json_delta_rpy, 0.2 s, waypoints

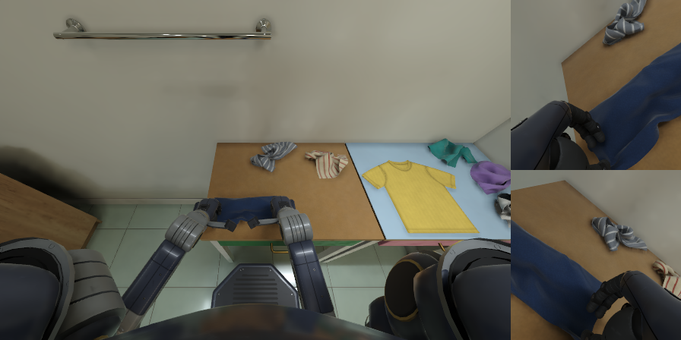R 340 -75 821, 0 3 -100, 100 1 0, 22, tips 15 28 124, 24 65 125, 6 65 125, -10 40 66, -21 39 59. L 330 148 822, -1 -3 -100, -100 0 1, 22, tips 15 -28 124, 24 -65 125, 6 -66 125, -10 -40 66, -21 -39 60. Base. Head 0 54. Camera 104 1 1447, 58 0 -81, 0 -100 0

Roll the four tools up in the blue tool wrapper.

{"right": {"position": {"x": -1.5, "y": 0.4, "z": -4.3}, "thumb": {"thumb_x": 0.1, "thumb_y": -0.3, "thumb_z": 0.0}, "index": {"index_x": 0.0, "index_y": 0.6, "index_z": 0.0}, "middle": {"middle_x": 0.0, "middle_y": -0.1, "middle_z": 0.0}, "ring": {"ring_x": 0.0, "ring_y": -0.1, "ring_z": 0.0}, "little": {"little_x": 0.1, "little_y": 0.4, "little_z": -0.2}}, "left": {"position": {"x": -2.5, "y": 0.4, "z": -4.4}, "grip": 0.24, "thumb": {"thumb_x": 0.1, "thumb_y": 0.1, "thumb_z": 0.0}, "index": {"index_x": 0.0, "index_y": -0.2, "index_z": 0.0}, "middle": {"middle_x": 0.0, "middle_y": -0.1, "middle_z": 0.0}, "little": {"little_x": 0.3, "little_y": 0.0, "little_z": 0.1}}, "base": {"forward": -0.2, "left": -0.1, "turn_left": 0.0}, "head": {"pan": -0.1, "tilt": 0.0}}
